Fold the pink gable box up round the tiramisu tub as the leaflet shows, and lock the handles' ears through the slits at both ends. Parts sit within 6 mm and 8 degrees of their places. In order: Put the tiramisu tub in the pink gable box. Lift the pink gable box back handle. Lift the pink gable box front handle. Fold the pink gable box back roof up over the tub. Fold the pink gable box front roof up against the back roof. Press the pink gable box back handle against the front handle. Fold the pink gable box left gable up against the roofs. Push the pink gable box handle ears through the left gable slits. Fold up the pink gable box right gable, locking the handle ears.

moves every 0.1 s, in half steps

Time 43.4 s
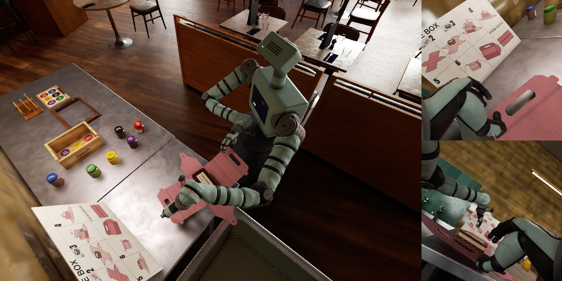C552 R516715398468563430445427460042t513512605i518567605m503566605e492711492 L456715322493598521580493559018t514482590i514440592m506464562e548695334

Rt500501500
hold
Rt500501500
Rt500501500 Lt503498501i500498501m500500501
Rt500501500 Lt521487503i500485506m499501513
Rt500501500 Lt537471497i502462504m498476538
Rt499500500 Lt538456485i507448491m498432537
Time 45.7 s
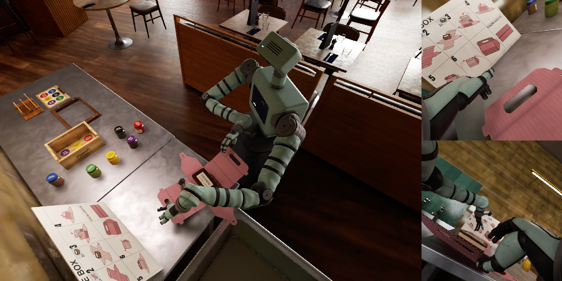C552 R516715398468563430445427460042t513512605i518567605m503566605e492711492 L456722321495598519580493559000t554419567i520432588m504429594e548698335

L504546498
L508534505
L511524509
L517514514
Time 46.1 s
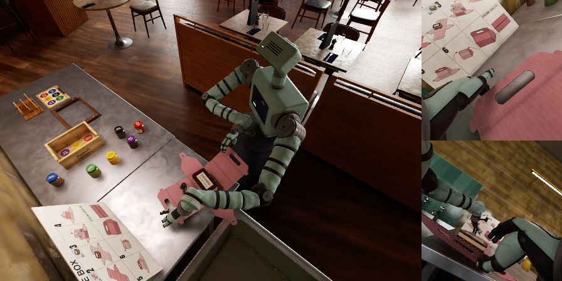C552 R516715398468563430445427460042t513512605i518567605m503566605e492711492 L457731321495598518580493559000t554419567i520432588m504429594e550702335

Rt500501500 L523504518
L528498521
L527488518
L519476516504500498500
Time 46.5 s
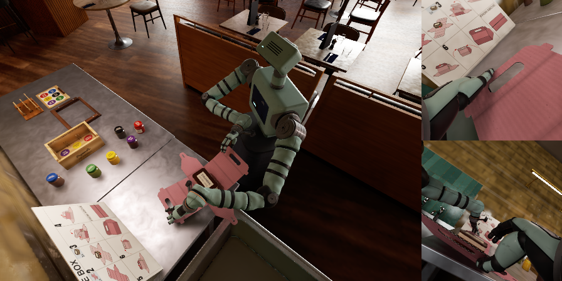C552 R516715398468563430445427460042t513512605i518567605m503566605e492711492 L462731324495598518580493559000t554419567i520432588m504429594e556704333

R500496502 L515466511506500499500
R500494502500500502500 L511458511508500499500
R498486502498500504500 L511454509508500499500t500501501i499501500
R494478497t500500499 L513450511508500499500
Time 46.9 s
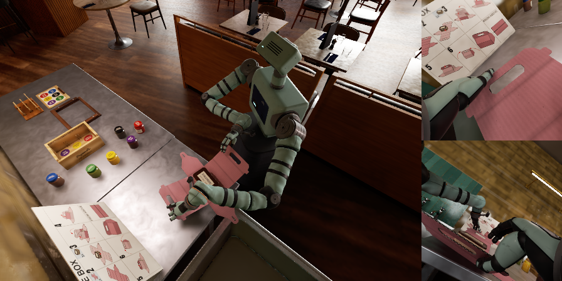C552 R516714398467562429446426460042t513512605i518567605m503566605e492711492 L464724326496597524580489559000t554419567i520432588m504429594e557700331

R491468493496500504500 L515448513508500499500
R487460491495500506500e487472493 L521446514508500499500
R481456488e485464491 L525446518510498499500i501500500
R475454484498500502500t501502500e485464493 L528448521510498499500
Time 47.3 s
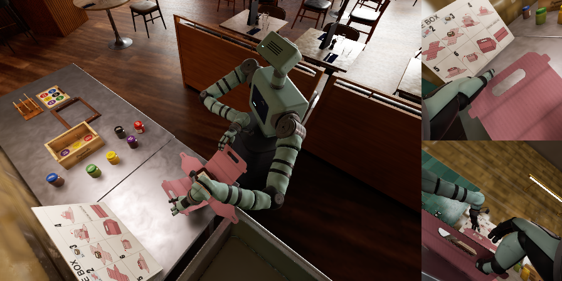C552 R512707395465560428448424462043t512511604i518567605m503566605e490705491 L468713329496595530579485559000t554420567i519433588m504429594e558695329

R473454482e485464493 L530454523508500501500i501500499
R471458481t501502501e485462493 L534458525
R466462479t500502501 L536460527504500500500
R464464477 L538464529
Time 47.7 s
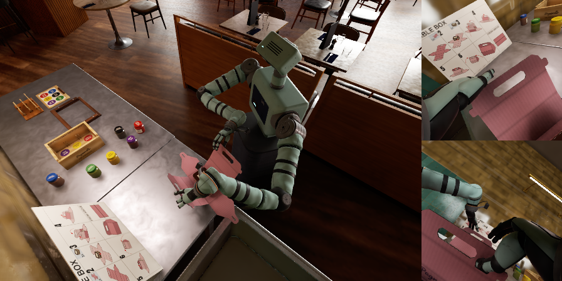C552 R506699391465560428448424462043t513511604i518567605m503566605e487697489 L475705334495594534579483558000t554420567i520432588m504429594e564690325

R462468475t500503500 L541468532502500500500
R460474474e491462493 L543472532i499501500
R460480472e491462493 L543478532
R460484472e495468492 L543482532
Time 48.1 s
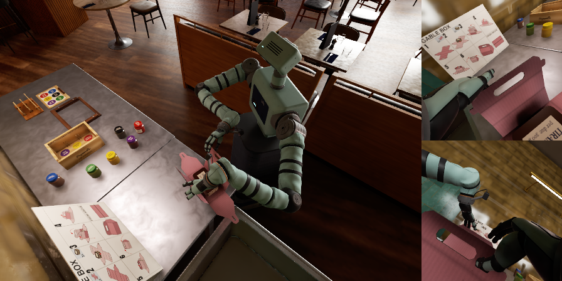C552 R496693383465560428448424462042t513512605i518567605m503566605e485689487 L485698341495594534579483559000t554420567i519432588m504429594e571685323

R458486472e497472492 L545486534
R458490472e499476490 L545490534
R468494479t499501500 L536492527
L517494514
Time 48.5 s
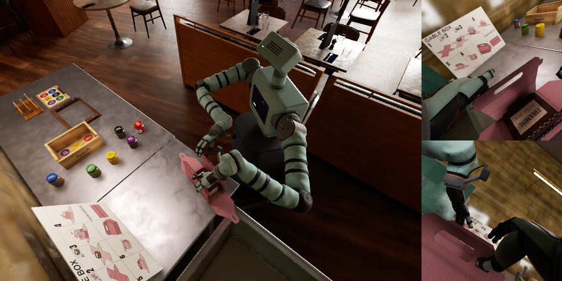C552 R487691376465560428448424462041t513513605i518567605m503566605e484684486 L493697348495594535579483559000t554420567i519432588m504429594e578681321

R498496502
hold
hold
R496498498500498500500 L513498511500498500500
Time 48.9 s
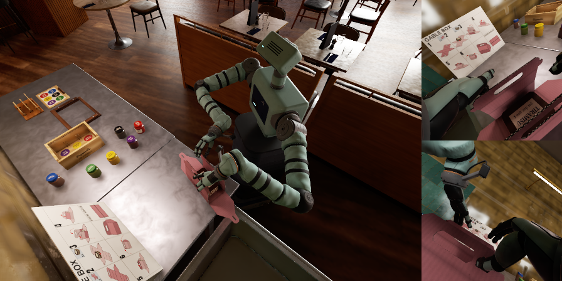C552 R486691376465560428448423462041t513513605i518567605m503566605e484684486 L494697348495594535579482558000t554420567i519432588m504429594e579681321

R489500491 L522498520i501501500
R487500491502496500500t500500499 L524498522500496500500
R487500491502496496500 L522498520
R489502493509498489500t500499500 L517498514500498500500i500499500
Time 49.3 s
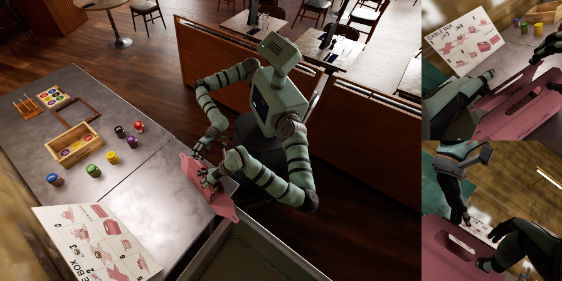C552 R484692374467561428449424460041t513513604i518567605m503566605e484683485 L498697351494594535578483560000t554420567i520433588m504429594e582678321

R492502495516498481500t500503500i500497500m500497500e499466492 L509496509
R494502497518500475500t500508500i500492500m500492500e499458492 Lm500501499
R496504498521500472500t500512500i500488500m500488500
R496506500523500470500t500508500i500489500m500489500
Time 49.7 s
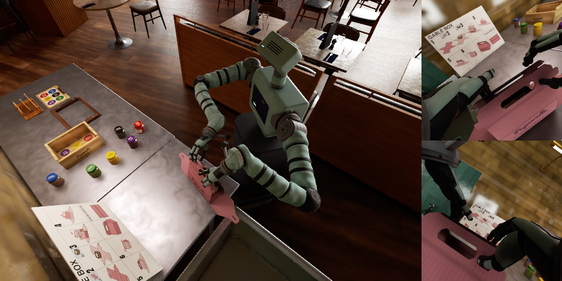C552 R482694372480575437436441450029t513518604i518559605m503559605e484675483 L499697353494594535578482561000t554420567i520432588m504429593e583678321

R498504500523500472500t500503499i500499499m500502499
R498506500523500472500t500501499i500502499m500505499 L500496498
R498508500523500472500t500509498i500495498m500498499 L499496492
R498508500518500477500i500492499m500494500 L500494482m500500501
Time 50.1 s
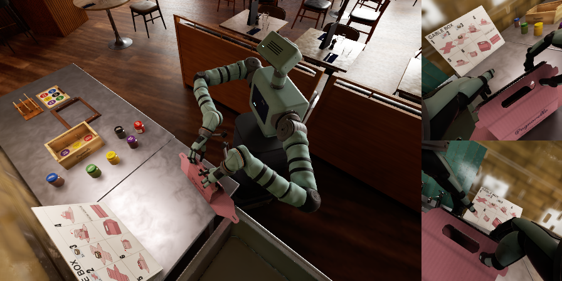C552 R482697372499587451426466442021t513524603i518557604m503558604e485667481 L499697351494594535578482561000t554420567i520432588m504430593e583678321

R500508502514500483500t500508499i500491499e505480490 L501492470500500502500
R502510502509500489500t500507498i499492498m500496499 L514494455498500504500
R502514502507500493500t500507499i499491498m500496499 L527498444497498506500e546522502
R502514502505500494500t500507498i499490497m500495498 L538500437497498508500e552538506
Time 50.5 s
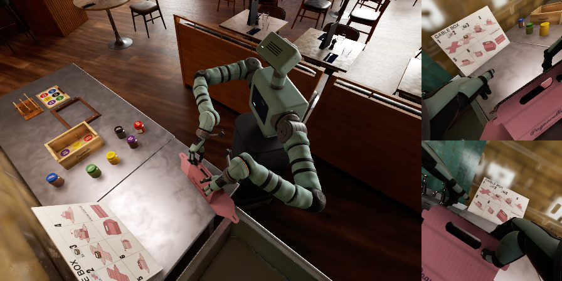C552 R482698372508590458423478440012t514529602i518554605m503554604e486664479 L501696342491594534578485561000t554420567i520432588m504430594e590680321

R502516502504500496500 L544508438497500510500
R502516502t499507498i500490497m500495499 L545524446495500510500
R502514502t499506498i500489496 L542538453493500507500
R502514502t499506498i499488496m500495498 L541548461494500505500e540578528
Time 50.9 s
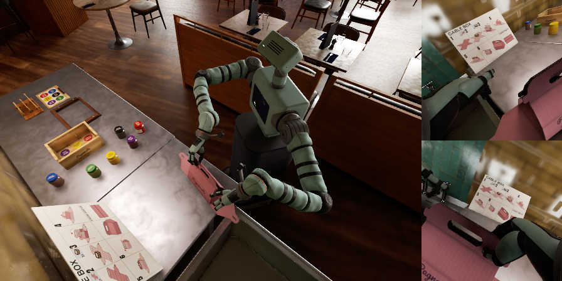C552 R482700372509591459423481440007t514533601i518552604m503553604e486664479 L511702329484594532579493561000t554420567i520432588m504430594e602694324

Rt499507498i499487496m500494498 L541552467494500505500
R502510502t499507498 L541556469494498505500
Rt499508497i499489496m500495498 L539552471494498505500
Rt499511496i499489496m501495499 L525530484496500504500
